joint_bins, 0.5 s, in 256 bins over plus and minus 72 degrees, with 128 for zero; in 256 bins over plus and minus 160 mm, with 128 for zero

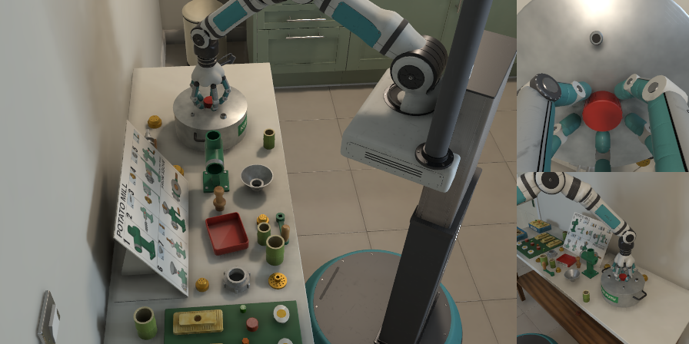R joints 0 59 76 0 45 -106, 700 1 120, 0 0 -100, -28 96 0, 52, tips 0 -34 147, 32 -10 147, 20 28 147, -20 27 147, -33 -10 147. Torso joints 835. Base. Camera -203 1312 1380, 34 -62 -71, -87 -49 1

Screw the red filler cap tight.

128 128 127 128 129 37 85 128 128 128 128 128 128 128 128 128 128 128 128 128 128 128 128 128 128 128
